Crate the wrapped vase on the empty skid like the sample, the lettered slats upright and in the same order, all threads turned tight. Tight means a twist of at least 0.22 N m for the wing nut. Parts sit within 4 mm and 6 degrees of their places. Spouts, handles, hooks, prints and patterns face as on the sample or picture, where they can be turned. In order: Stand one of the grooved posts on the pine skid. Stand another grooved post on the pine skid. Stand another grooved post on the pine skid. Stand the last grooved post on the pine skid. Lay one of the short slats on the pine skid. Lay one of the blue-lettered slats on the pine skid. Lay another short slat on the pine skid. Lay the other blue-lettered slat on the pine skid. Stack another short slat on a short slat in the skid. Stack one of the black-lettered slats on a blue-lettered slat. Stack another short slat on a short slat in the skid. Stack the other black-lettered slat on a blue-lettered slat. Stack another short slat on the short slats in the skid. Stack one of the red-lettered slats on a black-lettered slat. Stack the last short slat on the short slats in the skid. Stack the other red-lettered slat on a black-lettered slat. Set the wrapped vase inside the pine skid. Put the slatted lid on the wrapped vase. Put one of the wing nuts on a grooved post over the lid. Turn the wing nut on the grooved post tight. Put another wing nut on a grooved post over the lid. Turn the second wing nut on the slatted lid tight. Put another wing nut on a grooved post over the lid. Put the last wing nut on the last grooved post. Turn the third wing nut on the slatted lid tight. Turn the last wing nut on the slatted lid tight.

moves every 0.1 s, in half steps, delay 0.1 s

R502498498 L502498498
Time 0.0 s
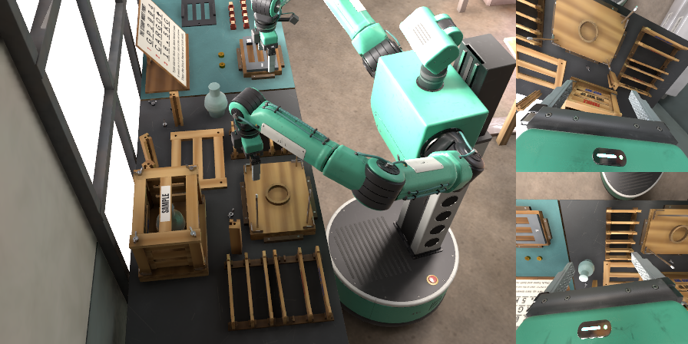C551 R503795606499600500529500404110e551758684 L491792488501600500529500404110e568749437

B504497495
B513490481
B525480463
B535472449
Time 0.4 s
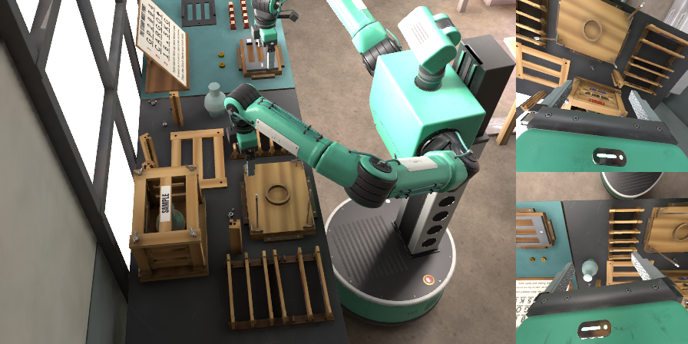C551 R502794612499600501525501403110e551758688 L485791494500600500525500403110e562749440

B541467442
B540467442
B535471448
B526479460
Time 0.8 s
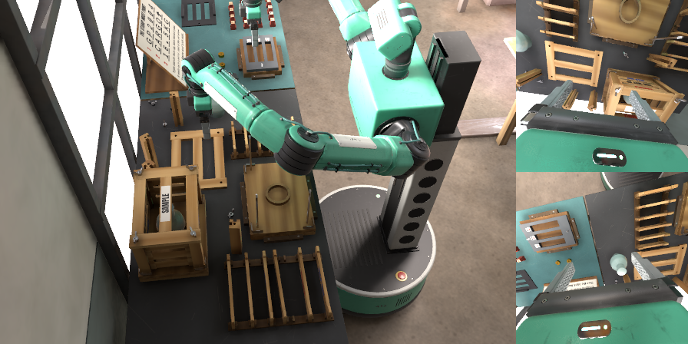C551 R492796649500600500506500400110e557758714 L453792537501600499506499400110e517749469

B514489478
hold
hold
hold
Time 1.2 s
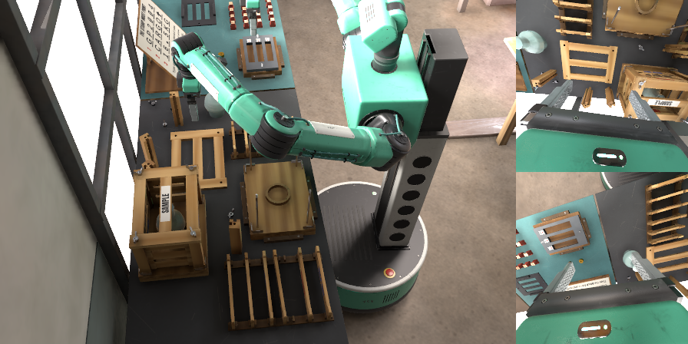C551 R493795656500600500503500400110e559758718 L449791545501600499503499400110e510749475

hold
hold
hold
hold
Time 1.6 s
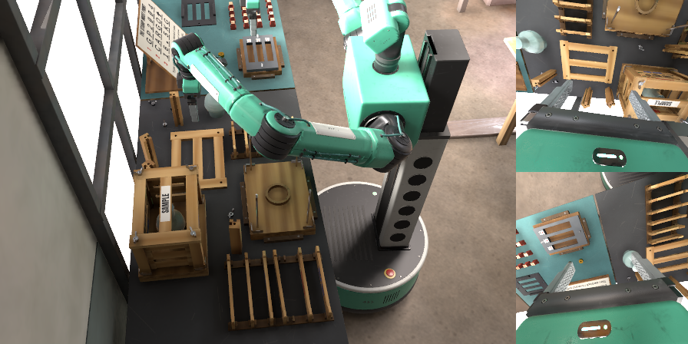C551 R492795656500600500502500400110e559758718 L449792545501600499503499400110e510749476

hold
R484506487 L489510492500494500500
R461520473 L470526486500488500500
R435530460500498500500 L450544477500478500500
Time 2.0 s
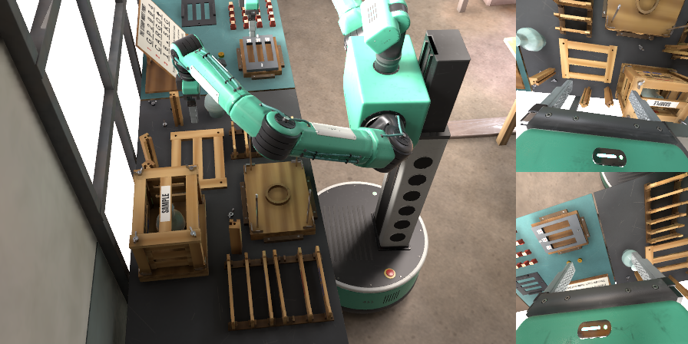C551 R490796654499600500503500400110e557757717 L447793544501600499506499400110e510750476

R421536449500496500500e427472450 L439552471502468500500
R418540444500496500500e422474443 L433556468502462500500
R418540444500496502460e419484438 L434556466500458502460
R415540446500496502460e417494436 L435558468500456502460
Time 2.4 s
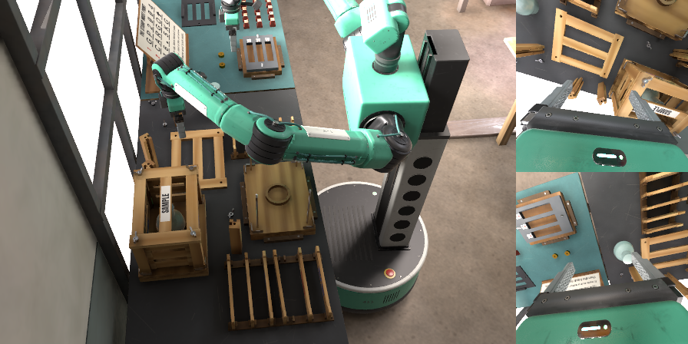C551 R472805643501600500505500400110e543752708 L433805538501600500530500405110e505756478

R415538446500496502460e418500432 L433558470500454502460
R416540444500494502478e419506428 L431558467500456502469
R414540443502494502500 L433558470500458502500
R413538445502496502500 L441552471502466502500
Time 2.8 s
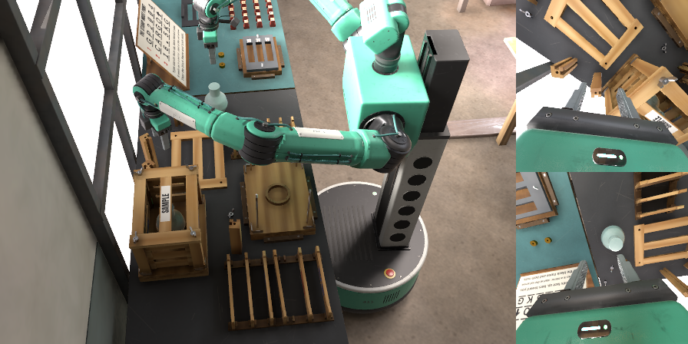C551 R453814631501600500509500400058e526751693 L418819531501600500561499420058e500765484

R415538446500496502500 L450544475502474502500
R417540446500496502500e430530416 L465530483500482502500
R417538446500496502500e433534411 L478520489500488502500
R421534449500496502500e439542412 L491508492
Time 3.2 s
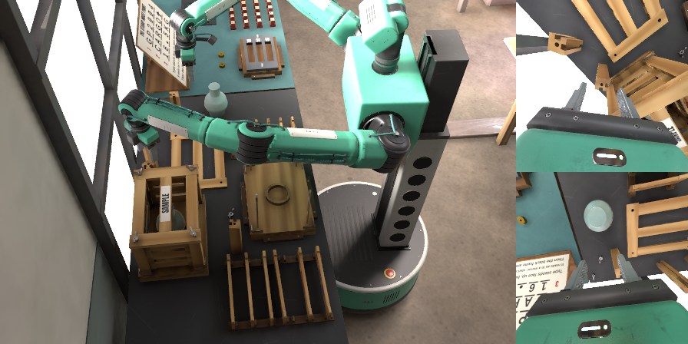C551 R434823619501600500512500401058e510756677 L407828527500600500574500433058e495774493

R428532452e446544413
R448524465500498502500
R468514479
R486504491
